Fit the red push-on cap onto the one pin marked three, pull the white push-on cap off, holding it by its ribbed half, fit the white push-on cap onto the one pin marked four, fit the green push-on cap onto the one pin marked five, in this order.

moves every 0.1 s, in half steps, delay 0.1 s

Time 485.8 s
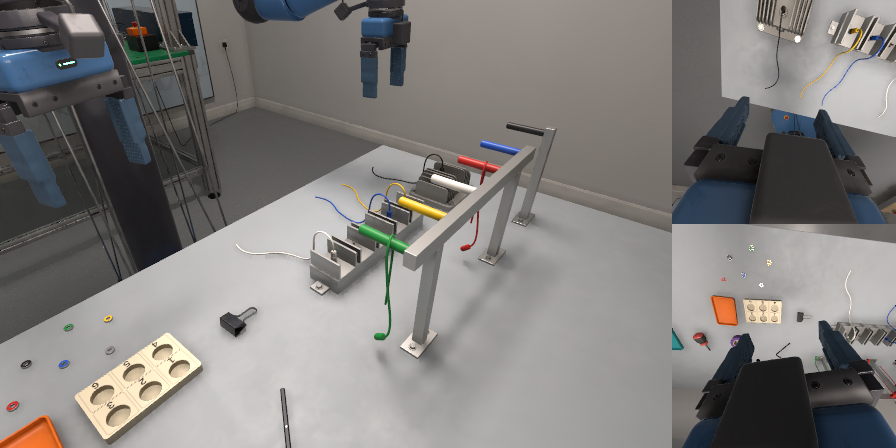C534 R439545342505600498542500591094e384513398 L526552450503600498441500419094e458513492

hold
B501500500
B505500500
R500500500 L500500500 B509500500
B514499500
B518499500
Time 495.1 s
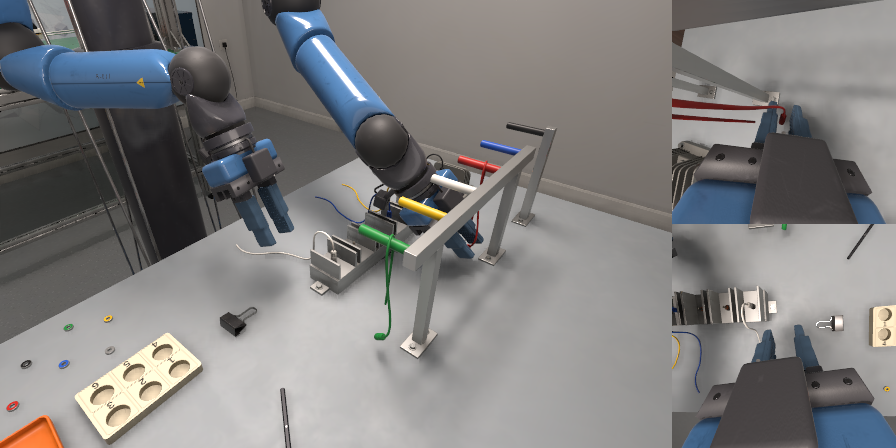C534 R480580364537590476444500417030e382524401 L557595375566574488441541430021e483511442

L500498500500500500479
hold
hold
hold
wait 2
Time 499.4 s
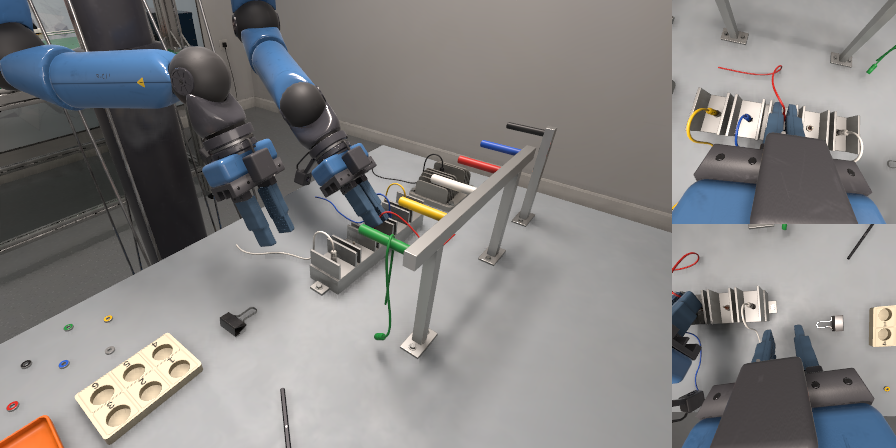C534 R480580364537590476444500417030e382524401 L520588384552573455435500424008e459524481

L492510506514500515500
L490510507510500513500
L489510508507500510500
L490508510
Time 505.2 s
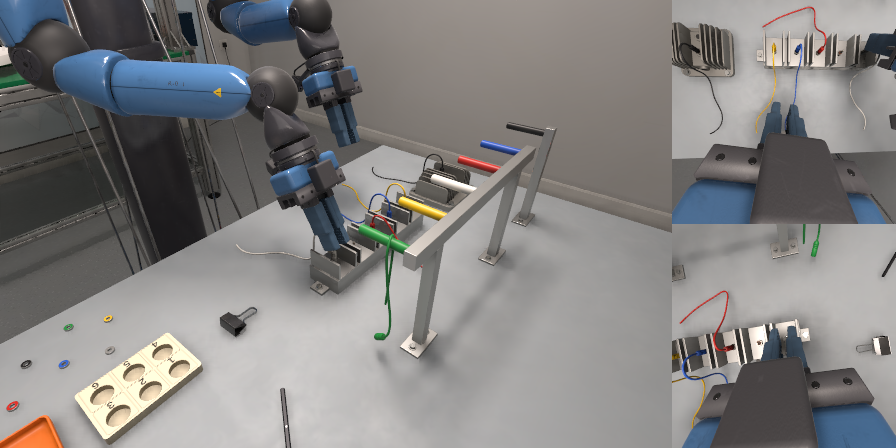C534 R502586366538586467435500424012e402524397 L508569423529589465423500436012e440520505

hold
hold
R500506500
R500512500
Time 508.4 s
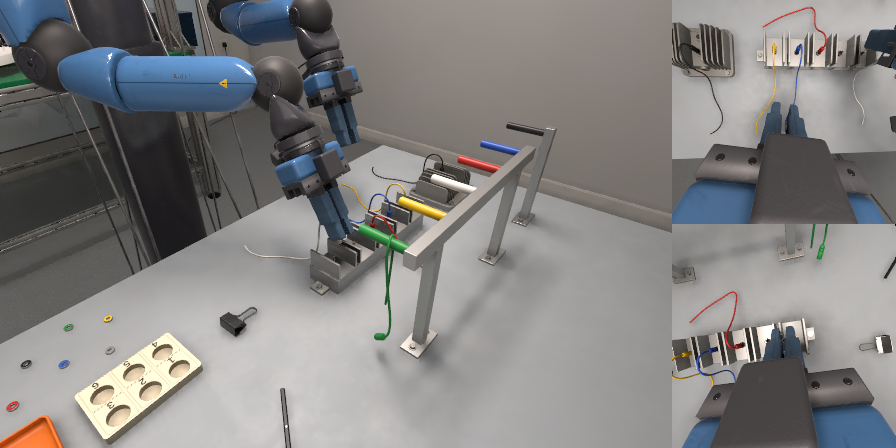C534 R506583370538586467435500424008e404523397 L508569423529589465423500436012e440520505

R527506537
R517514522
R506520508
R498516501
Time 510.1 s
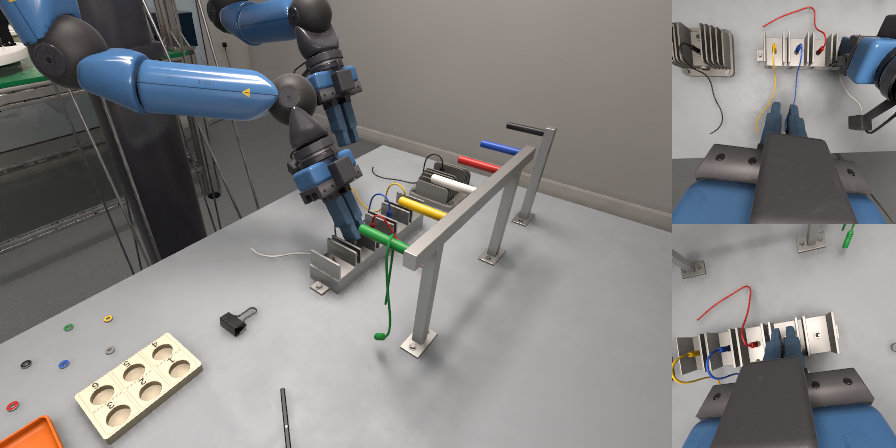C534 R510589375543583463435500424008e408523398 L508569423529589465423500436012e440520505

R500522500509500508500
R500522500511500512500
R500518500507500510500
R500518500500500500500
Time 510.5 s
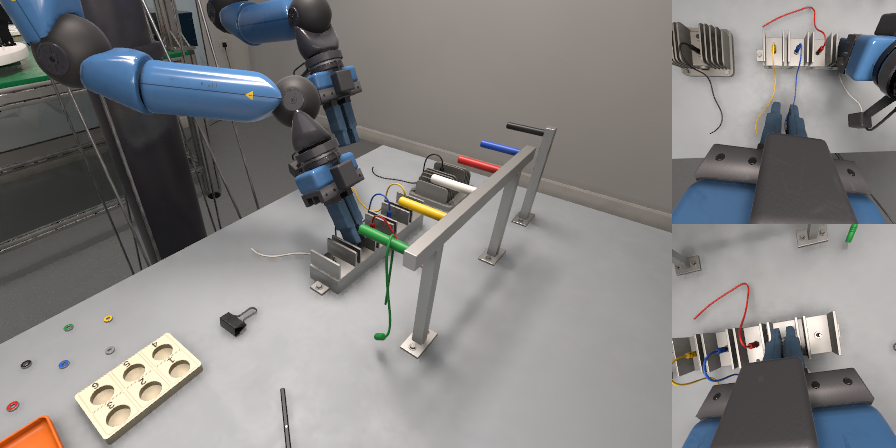C534 R510591375538586467435500424009e410522397 L508569423529589465423500436012e440520505

R498512501494500492500
R498512501493500490500
R500510503495500494500
R500504503
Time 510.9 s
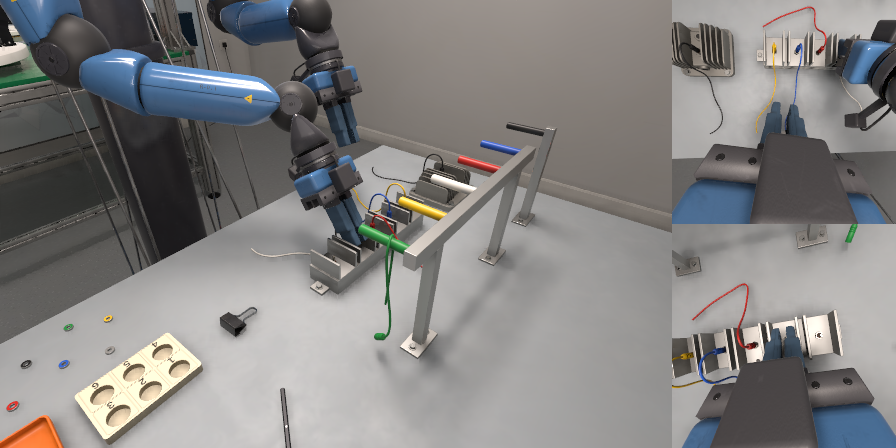C534 R510592375543582463435500424008e408523398 L508569423529589465423500436012e440520505

R500498503502498503500
R500496503504498505500
hold
hold
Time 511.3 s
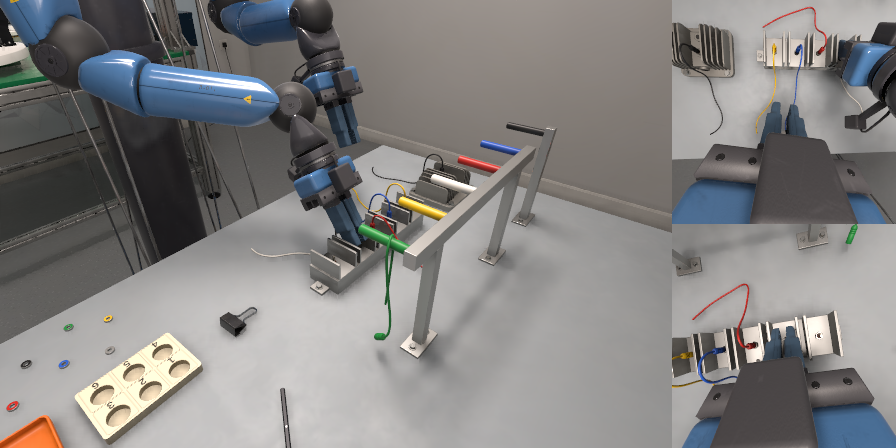C534 R510592375542583464435500424008e408523398 L508569422529589465423500436012e440520505

hold
hold
R500498503
R500500503
hold
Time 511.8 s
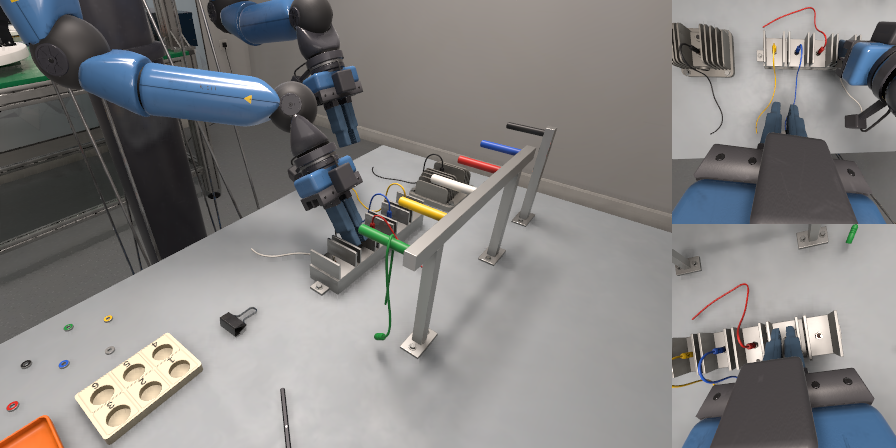C534 R510592375542583464435500424008e408523398 L508569422529589465423500436012e440520505

hold
hold
R500500503500502500510
R500500503500502500504
hold
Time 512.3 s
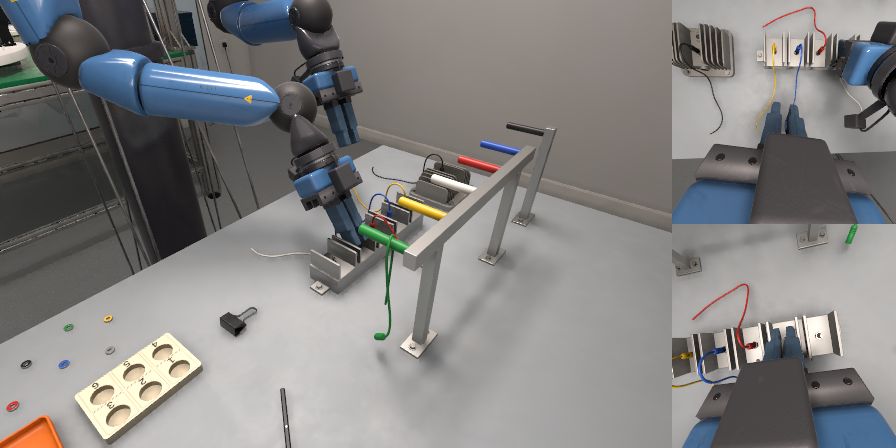C534 R510592375542583463435499424008e408523398 L508569422529589465423500436012e440520505

hold
hold
hold
hold
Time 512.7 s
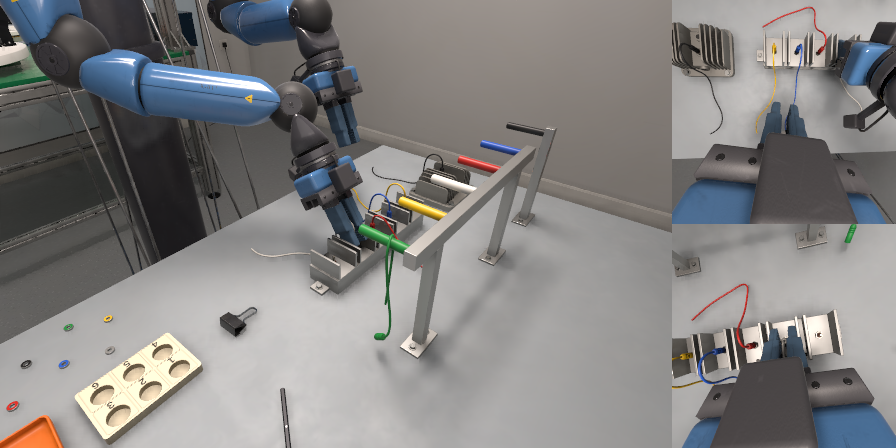C534 R510592376542583463435500424012e408523398 L508569423529589465423500436012e440520505

hold
R503488498
R507468492
R508456484502500499500
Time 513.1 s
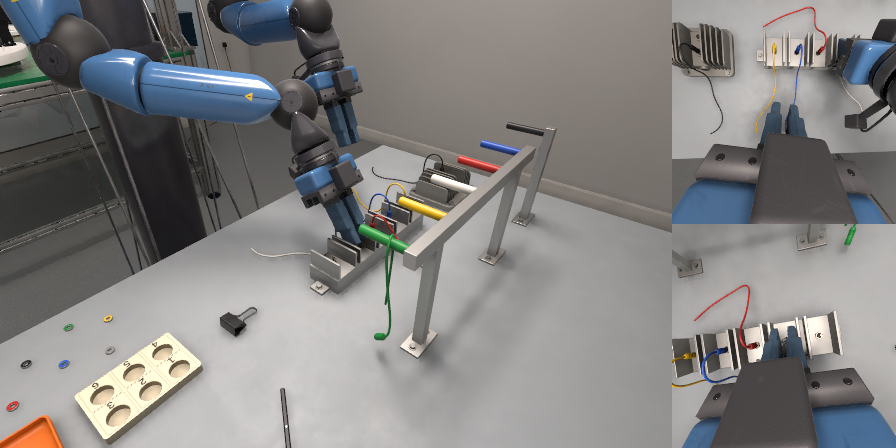C534 R511589375542583464435500424012e408523398 L508569423529589465423500436012e440520505

R504454472503500498500
R494464452507502492500
R482482429509504486500
R471494414511506482500
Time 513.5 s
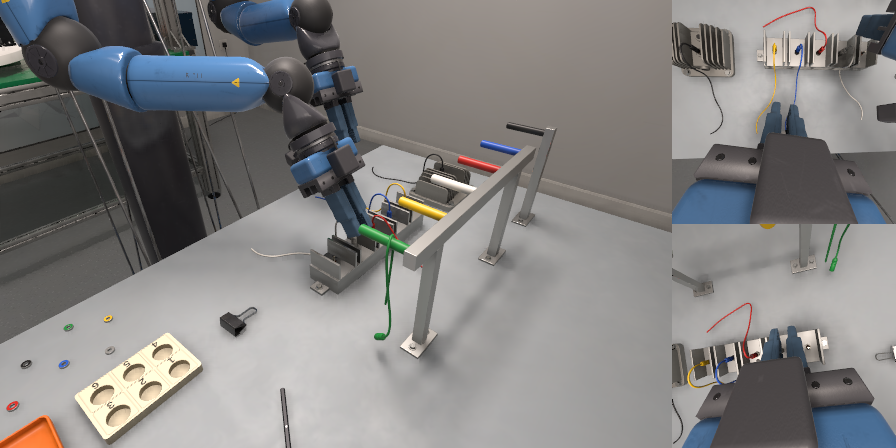C534 R510581365546582467434507425012e404524396 L508569423529589465423500436012e440520505

R466496411513506480500
R467496412514506482500
R468498414512508483500
R474496425510506483500
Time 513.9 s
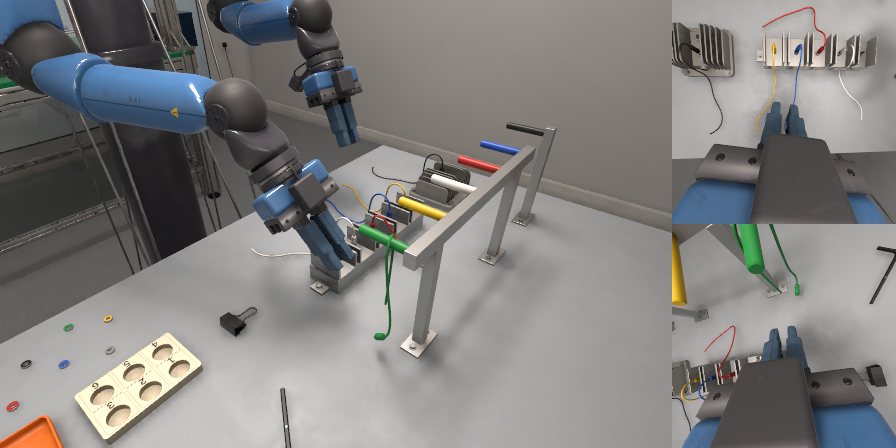C534 R502581345556578473433525430012e398524395 L508569423529589465423500436012e440520505

R481498444508504487500
R488498467
R495498486502502499500
hold
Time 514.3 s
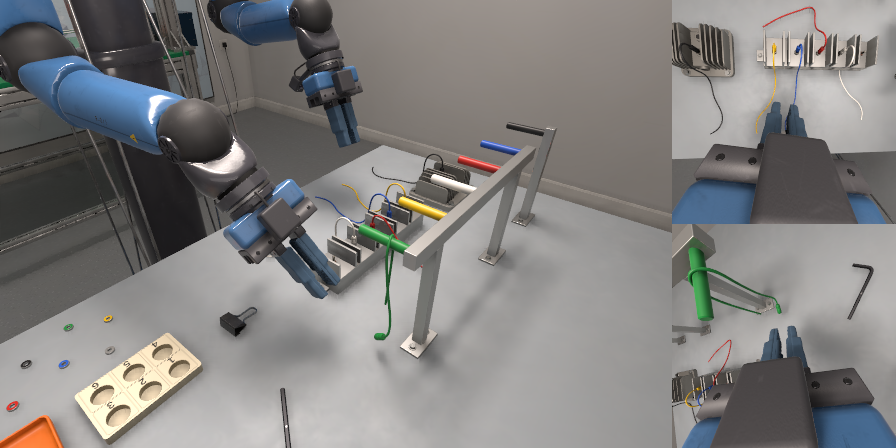C534 R499580337561575475433532433012e397524394 L508569423529589465423500436012e440520505

R500500500
hold
hold
R514516495498498501509
R527532490
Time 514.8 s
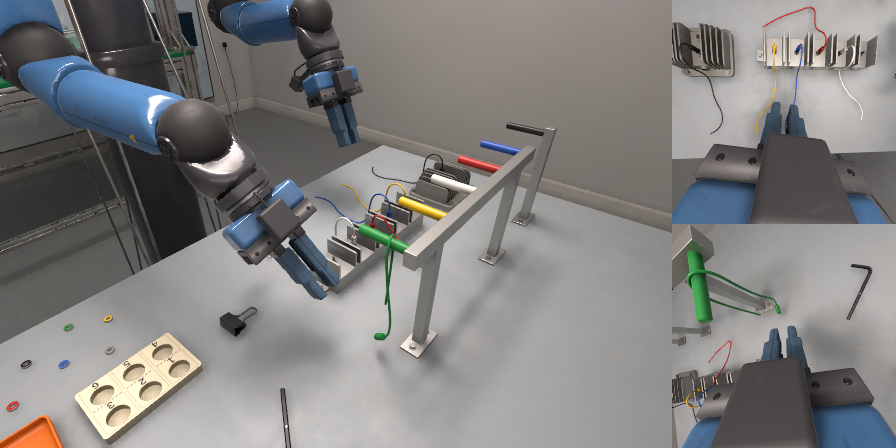C534 R500582336560576475433531432012e399524393 L508569423529589465423500436012e440520505

R539542486498498501500
R544548485500498503500
R541540485500498503500
R535528487498498501500
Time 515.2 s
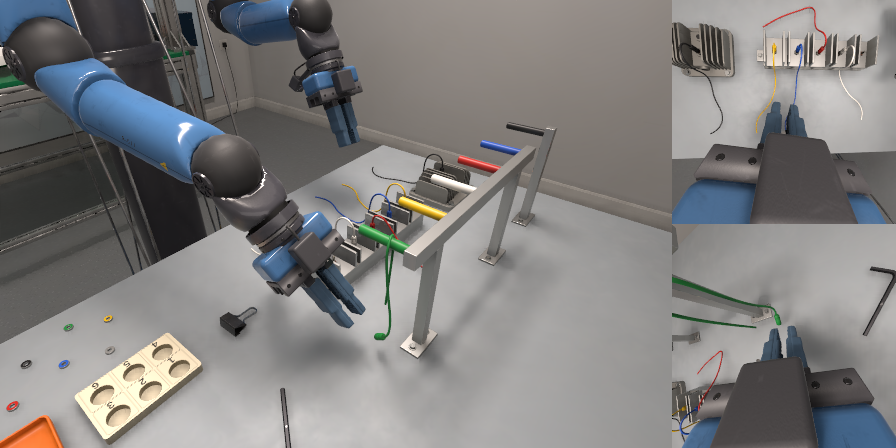C534 R509591333560576475434529431012e409522387 L508569423529589465423500436012e440520505

R530518487
R529510488
R527506490
R523504490
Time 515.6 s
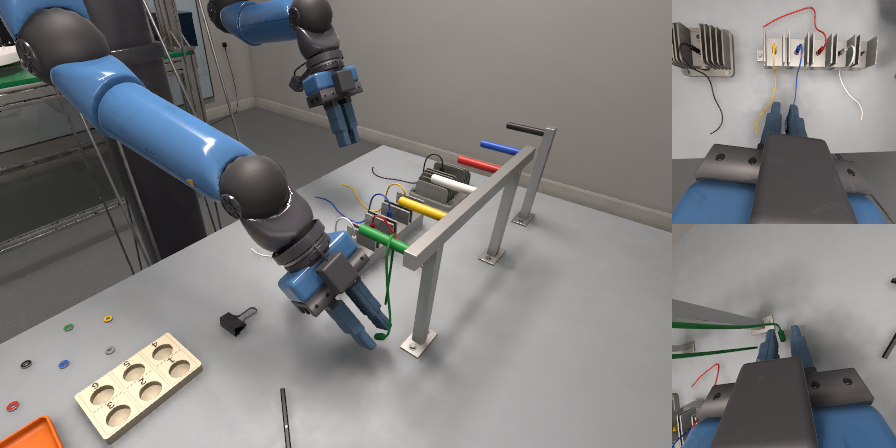C534 R516595330560576475434529431021e418519382 L508569423529589465423500436012e440520505

R514502495
hold
R500498500
hold
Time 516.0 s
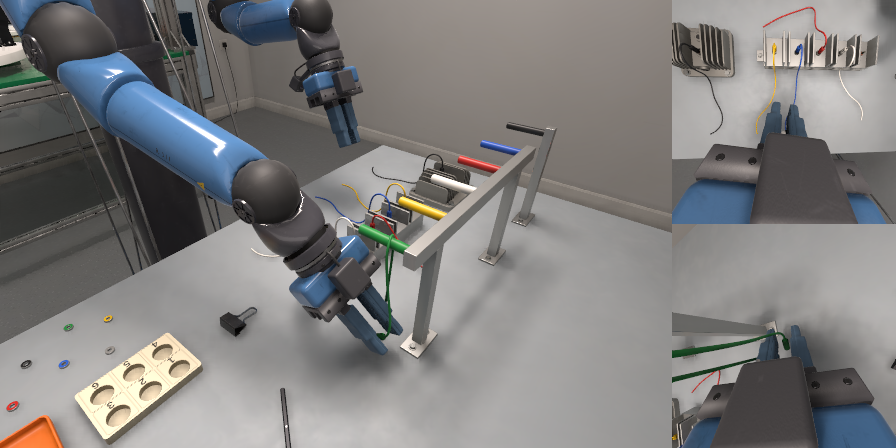C534 R518595329560576475434529431021e420518381 L508569423529589465423500436012e440520505

hold
hold
R500500500500500500479
hold
hold
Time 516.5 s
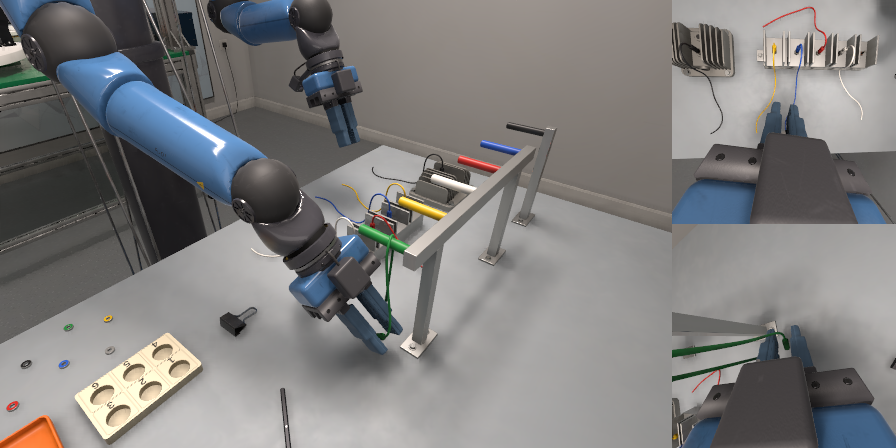C534 R518595329560576475434529431021e420518381 L508569423529589465423500436012e440520505

hold
hold
hold
R497498500
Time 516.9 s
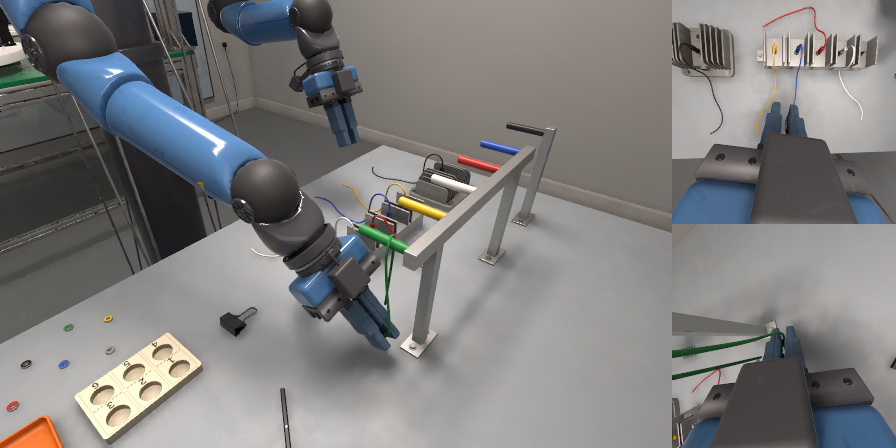C534 R518595329560576475434529431008e420518381 L508569423529589465423500436012e440520505

R480494507
R466490518498500501500
R462484533491498502500
R470476547484498505500
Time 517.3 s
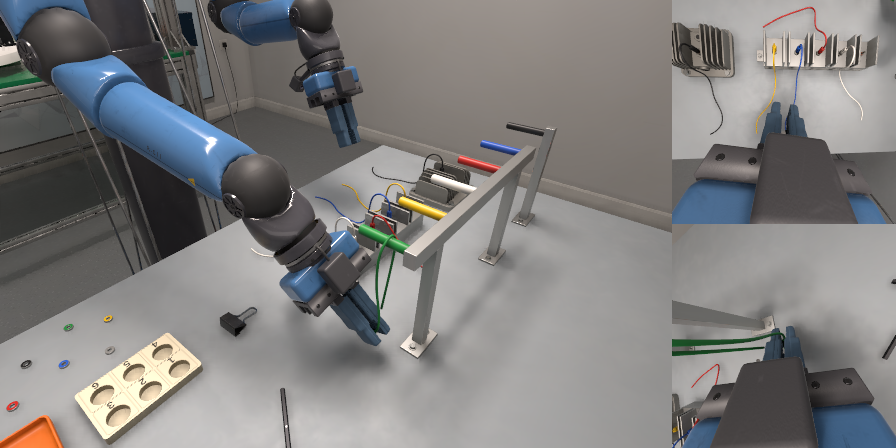C534 R513593332559576474434528430008e412521386 L508569422529589465423500436012e440520505

R483474558478498507500
R493472560473498508500
R497472562473498508500
R497472562475496506500
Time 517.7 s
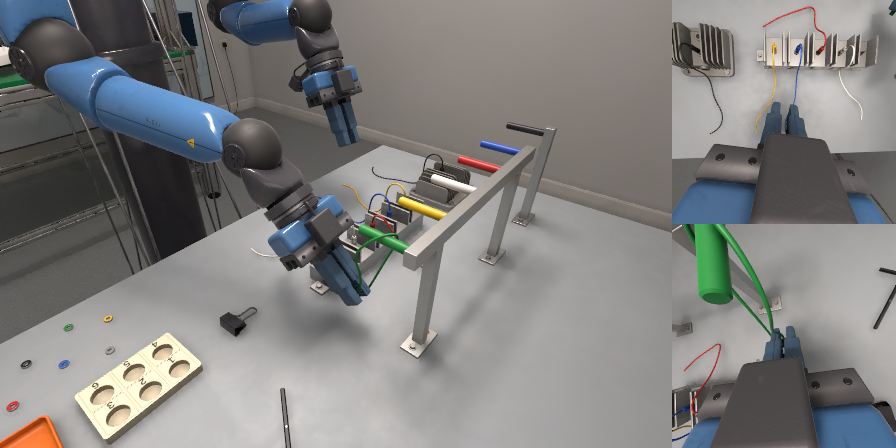C534 R509587345556574462434511426008e403524394 L508569423529589465423500436012e440520505

R491480562481498504500
R486490558490500503500
R485498551
R484506542
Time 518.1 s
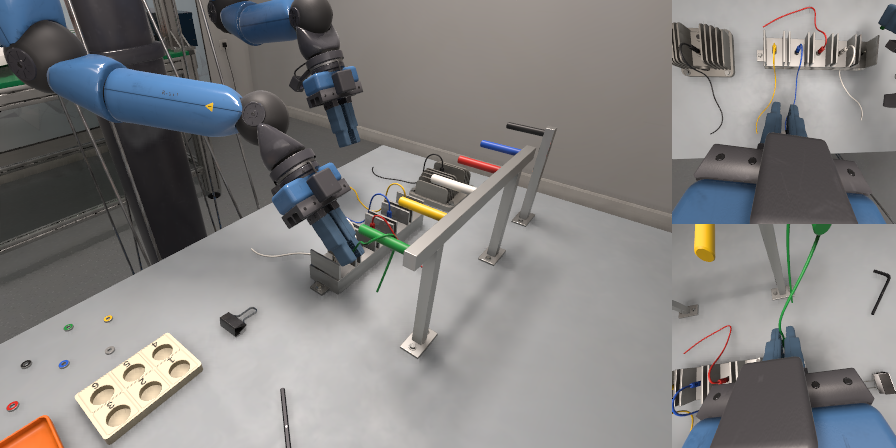C534 R507584358554570453435500424008e398524397 L508569423529589465423500436012e440520505

R486514528
R489518516
R495510506
R498502501
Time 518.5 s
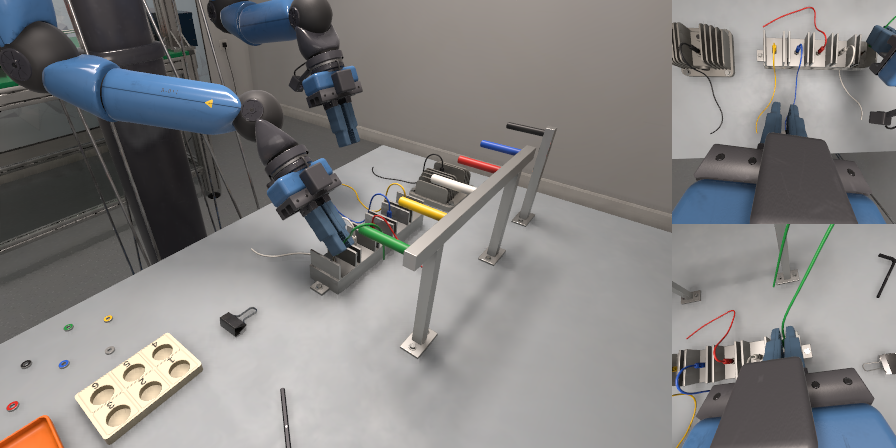C534 R504586364554571454435500424008e396524398 L508569423529589465423500436012e440520505

hold
R500500500
hold
hold
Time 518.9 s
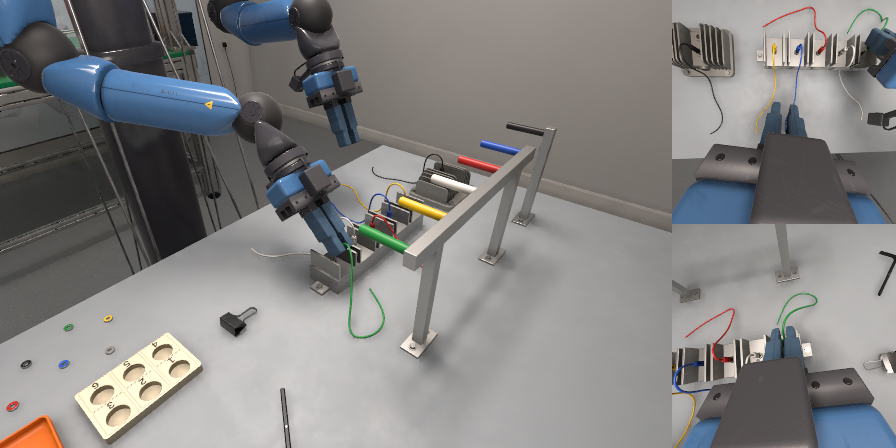C534 R504587364554571454435500424008e396524398 L508569423529589465423500436012e440520505

hold
R500502503
R500506503
R500508503
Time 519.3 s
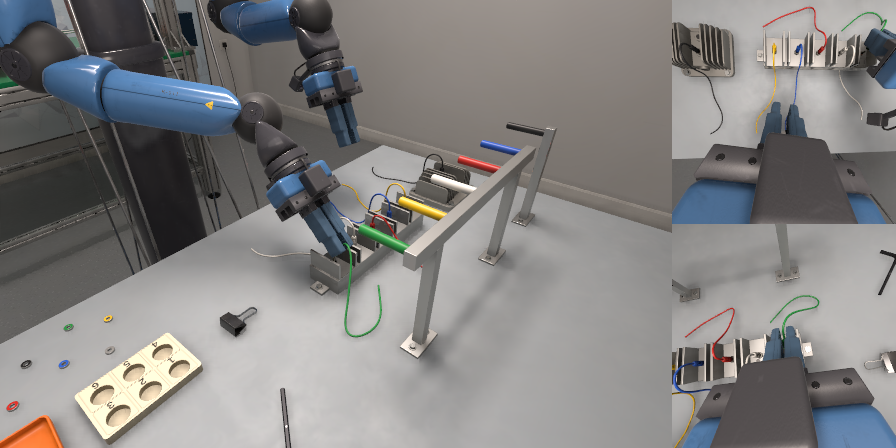C534 R504587364554571454435500424008e396524398 L508569423529589465423500436012e440520505

R498508504
R495508504
R494506505
hold
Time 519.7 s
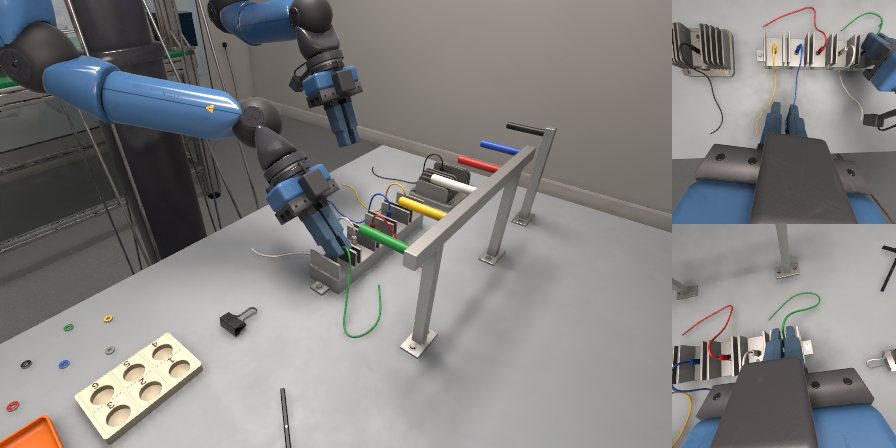C534 R504589364554570453435500424008e396524398 L508569423529589465423500436012e440520505

hold
hold
R495504504505500506500
R494506505511500512500
R492508506514500515500
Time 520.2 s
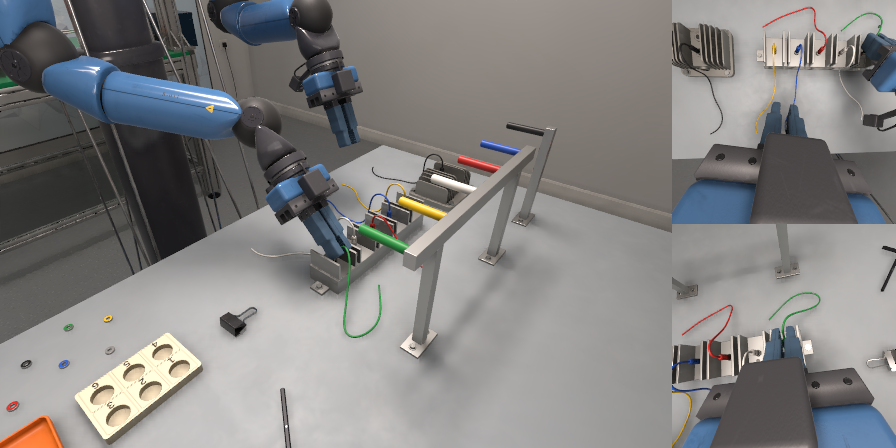C534 R504589364552572455435500424008e397524398 L508569423529589465423500436012e440520505

R490508507514500515500
R489510508510500513500
R490510510507500510500
R490508510
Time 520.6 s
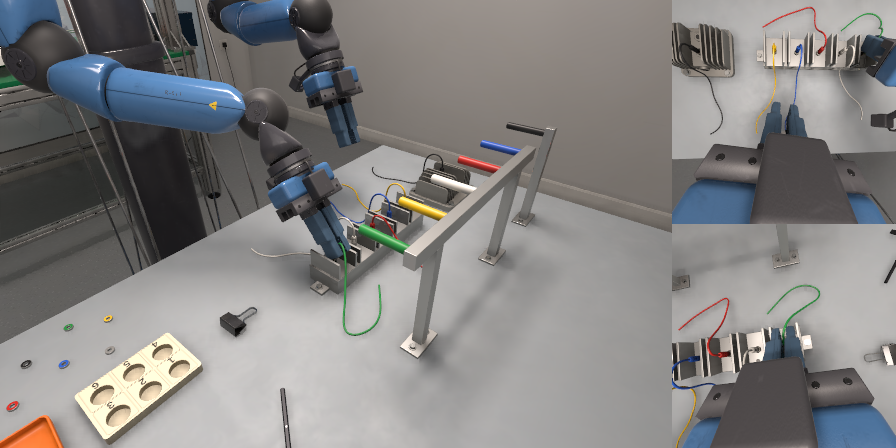C534 R503589365546579460435500424008e399524397 L508569422529589465423500436012e440520505

R489508508
hold
hold
hold
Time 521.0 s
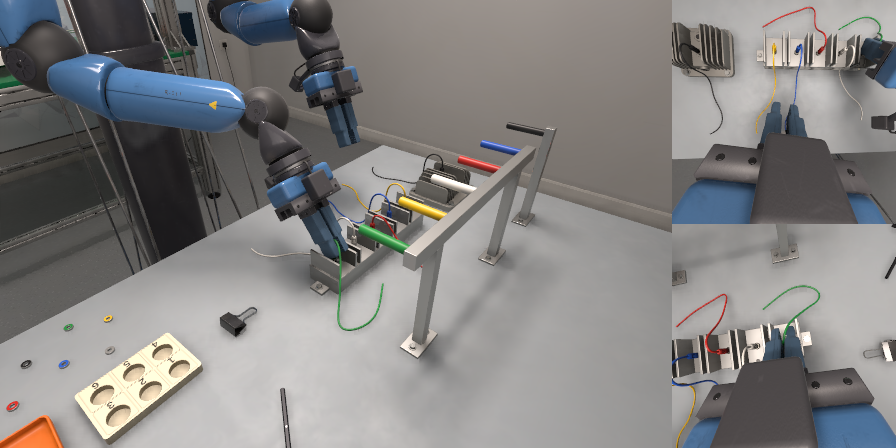C534 R502590366545580461435500424008e398524397 L508569422529589465423500436012e440520505

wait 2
R497510502508498511500
R500514500514498515500
R500518500508500507500
R500520500499502498500
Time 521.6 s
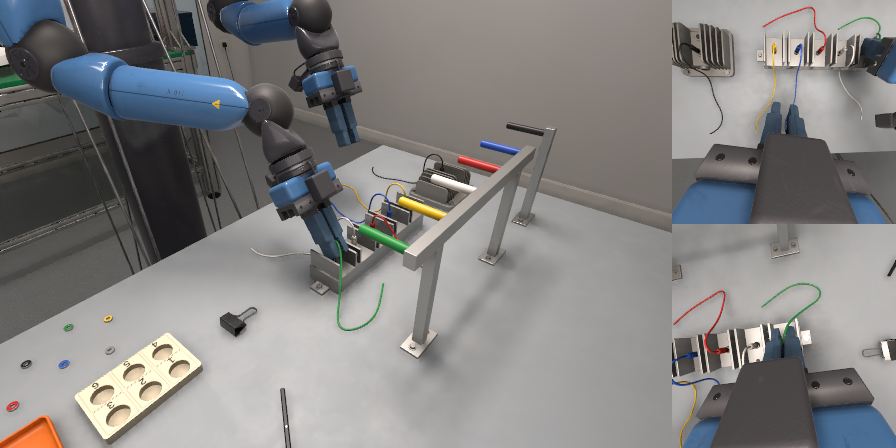C534 R502590366541585466435500424008e401524397 L508569423529589465423500436012e440520505

R500520500501500502500
R500520500507500510500
R499520498510500513500
R500516500507500510500
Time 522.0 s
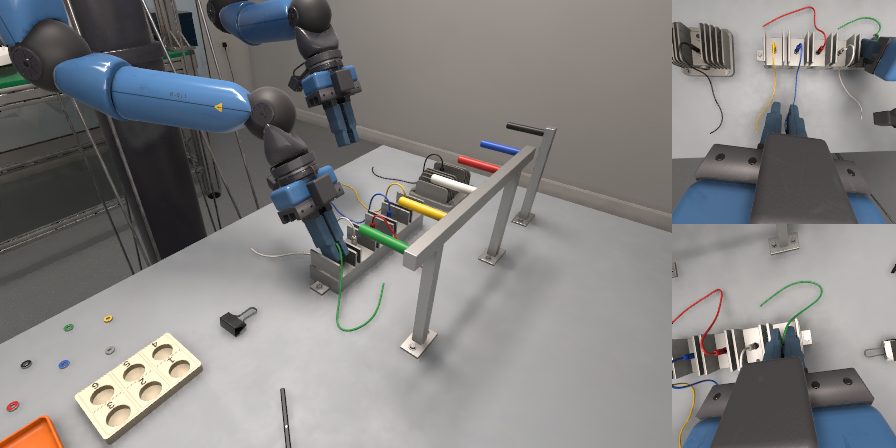C534 R502592366539586467435500424008e403524396 L508569423529589465423500436012e440520505

R500514500501500502500
R498514501494500492500
R498514501492500489500
R498514501494500492500
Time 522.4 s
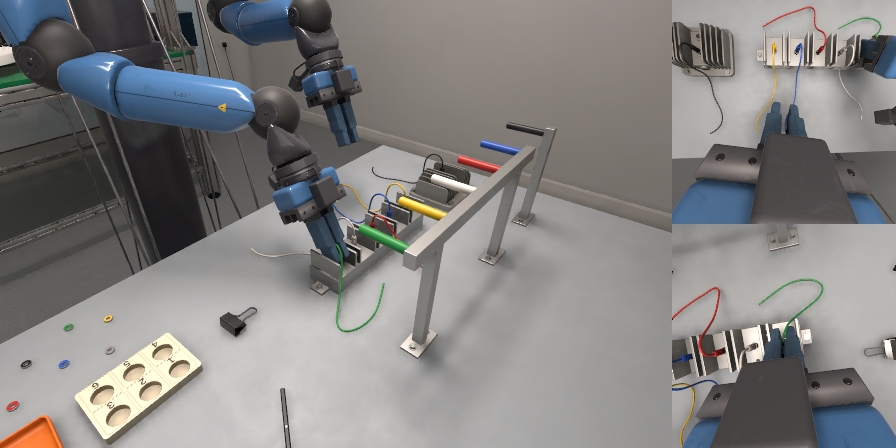C534 R502592366541584465435500424008e401524397 L508569423529589465423500436012e440520505

R498508501
R498500501502498503500
hold
hold
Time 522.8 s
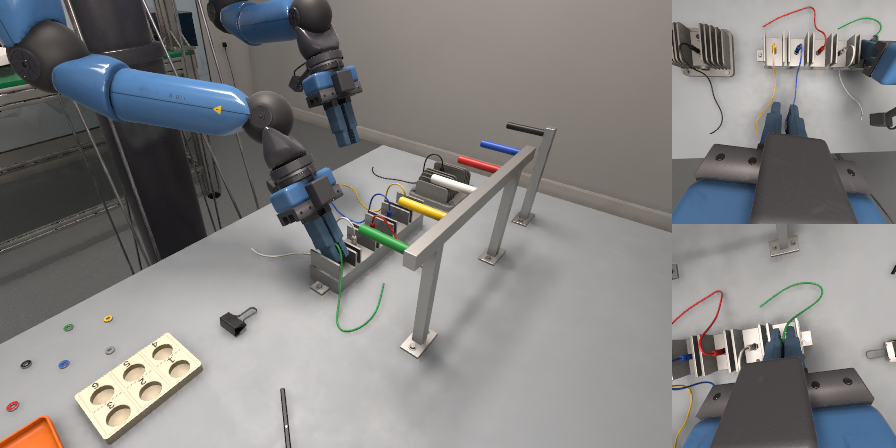C534 R502592366542583464435500424008e401524397 L508569422529589465423500436012e440520505

hold
R498498501
hold
hold
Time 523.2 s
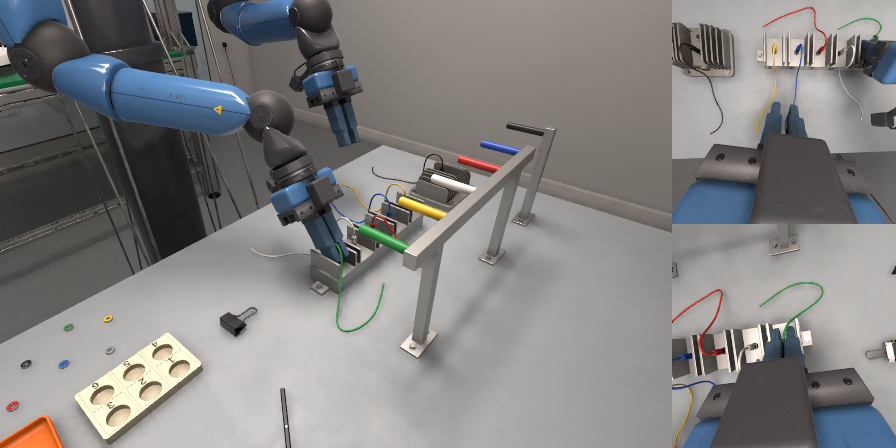C534 R502592366542583464436500424008e401524397 L508569423529589465423500436012e440520505

R498500501
R498502501
hold
hold
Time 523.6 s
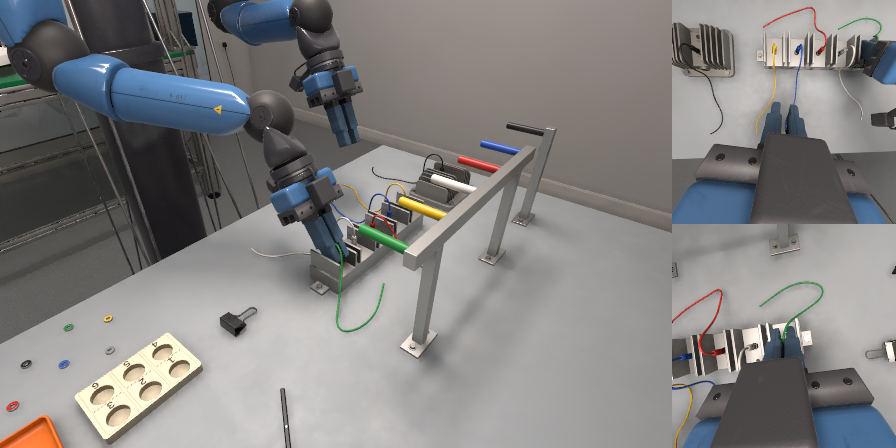C534 R502592366542583464435500424008e401524397 L508569423529589465423500436012e440520505

hold
R498502501501502502510
R498502501501502502504
hold
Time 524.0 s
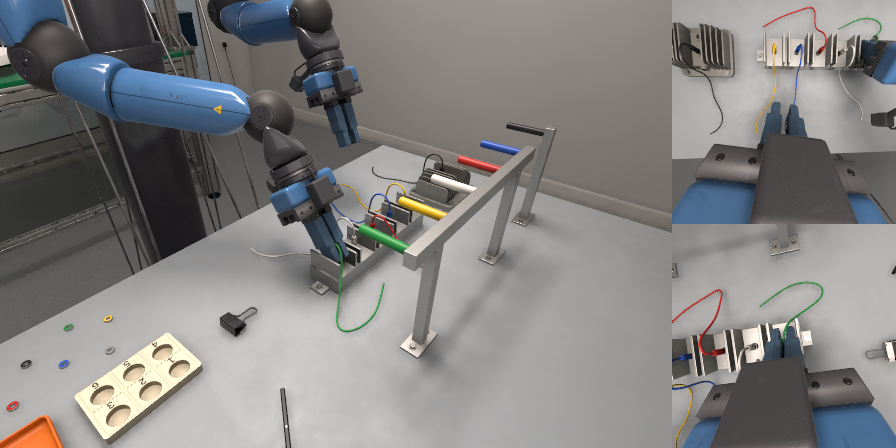C534 R502592366542583464435500424008e401524397 L508569423529589465423500436012e440520505

hold
hold
hold
hold
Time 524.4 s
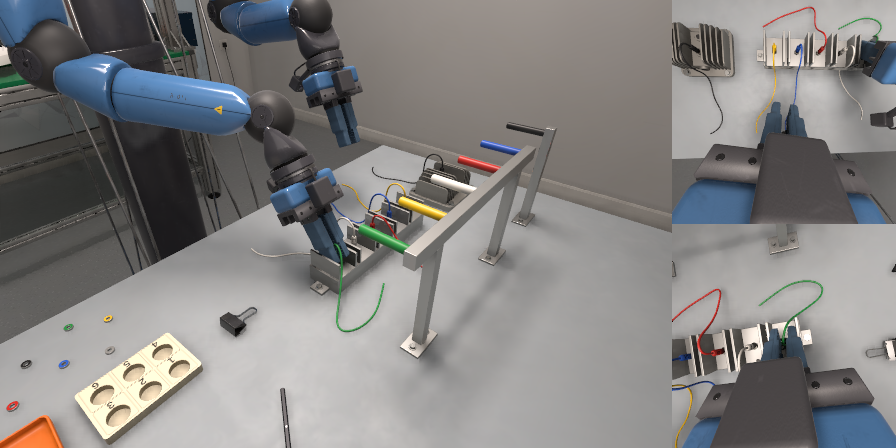C534 R502593366541584464435500424012e401524397 L508569423529589465423500436012e440520505

hold
R494486505
R484464515
R470448523500498500500
R456440525
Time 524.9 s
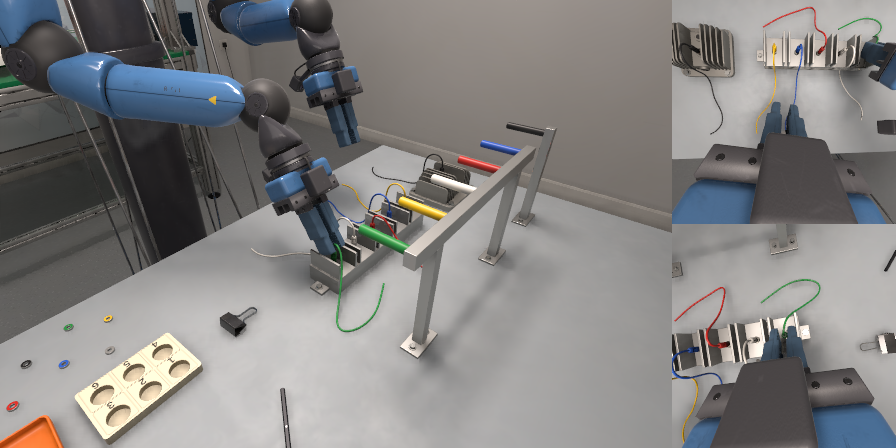C534 R499586369542584464435500424012e395524398 L508569423529589465423500436012e440520505

R437444522502496503500
R417452519505492506500
R406460515506490508500
R402464513506490508500
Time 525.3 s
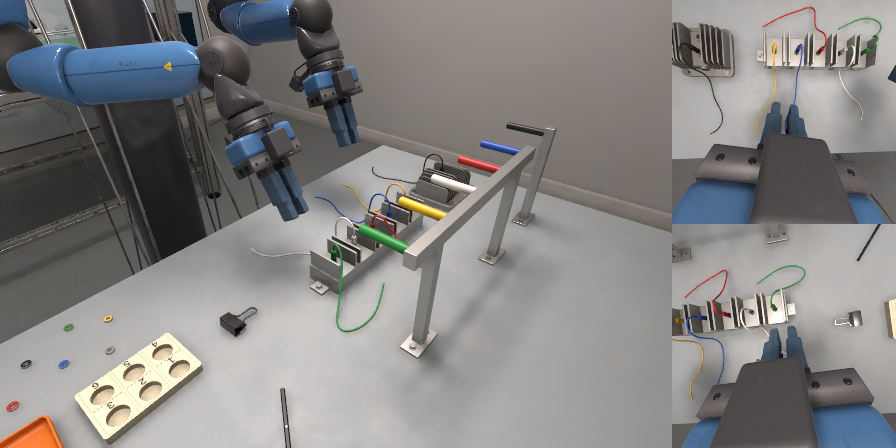C534 R482575373540586469439500420012e378524400 L508569423529589465423500436012e440520505

R413468510506492508500
R433476507505494506500
R459486505
R484496502
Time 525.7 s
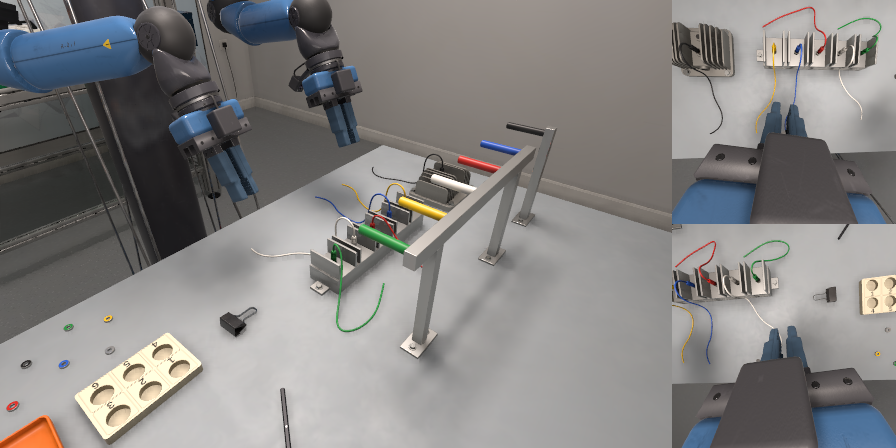C534 R466569375538589474443501418012e365521402 L508569423529589465423500436012e440520505

R497500500
hold
hold
hold
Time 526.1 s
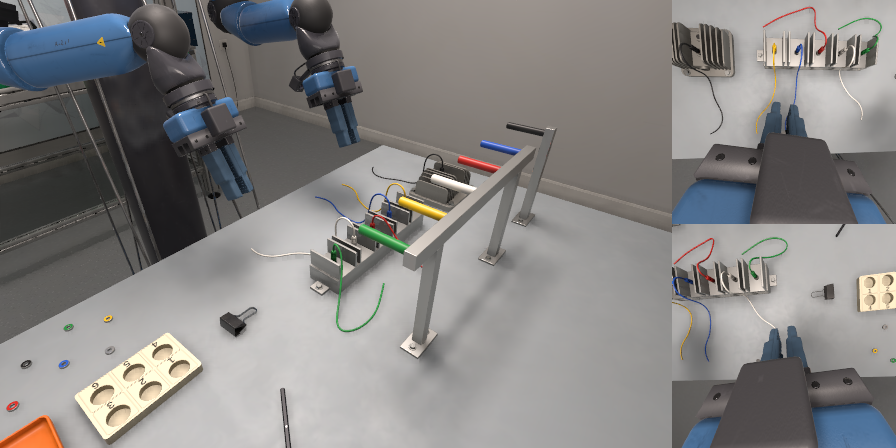C534 R466569375538589474443500418012e365520402 L508569423529589465423500436012e440520505

hold
hold
hold
hold
hold
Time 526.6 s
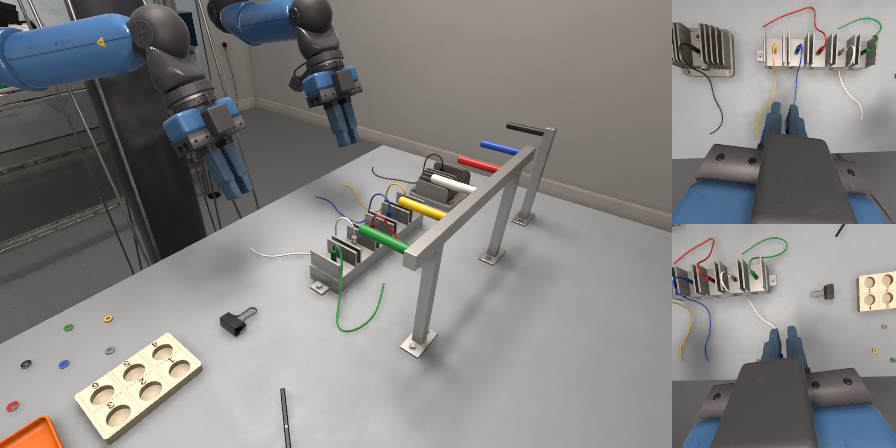C534 R466569375538589474443500418012e365521402 L508569423529589465423500436012e440520505

hold
hold
hold
hold
